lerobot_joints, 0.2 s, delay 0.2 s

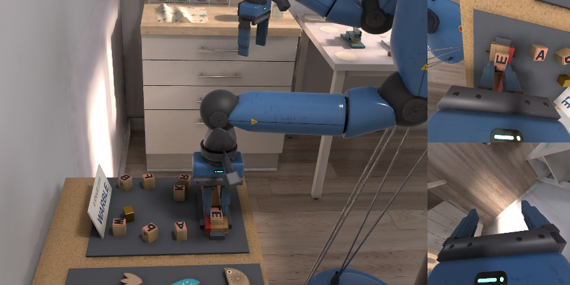R joints -9 16 97 0 -113 9, 514 -143 201, 0 0 -100, 0 100 0, 94. L joints 26 -11 98 0 -87 -80, 334 337 35, 0 0 -100, 81 59 0, 23. Torso joints 817. Base. Camera -35 998 651, 43 -74 -52, -85 -52 4
{"right_j1.pos": -9.5, "right_j2.pos": 15.6, "right_j3.pos": 97.1, "right_j4.pos": 0.0, "right_j5.pos": -112.7, "right_j6.pos": 9.5, "right_grip.pos": 100, "left_j1.pos": 25.8, "left_j2.pos": -11.1, "left_j3.pos": 98.2, "left_j4.pos": 0.1, "left_j5.pos": -87.2, "left_j6.pos": -79.8, "left_grip.pos": 24, "t1.pos": 816.8, "forward.pos": 0.0, "left.pos": 0.0, "turn_left.pos": 0.0}

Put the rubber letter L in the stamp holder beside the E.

{"right_j1.pos": -9.5, "right_j2.pos": 15.6, "right_j3.pos": 97.1, "right_j4.pos": 0.0, "right_j5.pos": -112.7, "right_j6.pos": 9.5, "right_grip.pos": 100, "left_j1.pos": 25.8, "left_j2.pos": -11.2, "left_j3.pos": 98.1, "left_j4.pos": 0.1, "left_j5.pos": -87.0, "left_j6.pos": -79.9, "left_grip.pos": 40, "t1.pos": 816.7, "forward.pos": 0.1, "left.pos": -0.1, "turn_left.pos": 0.0}
